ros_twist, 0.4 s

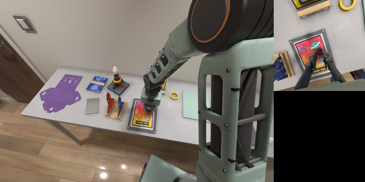R 345 267 43, 6 2 -100, 24 -97 0, 23. Base. Camera -13 168 694, 55 27 -79, 45 -89 0

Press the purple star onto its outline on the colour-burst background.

twist: {linear: {x: 0.000, y: 0.001, z: -0.021}, angular: {x: 0.00, y: 0.00, z: 0.00}}
gripper: {position: 0.038}
cmd_vel: {linear: {x: 0.000, y: 0.000}, angular: {z: 0.000}}
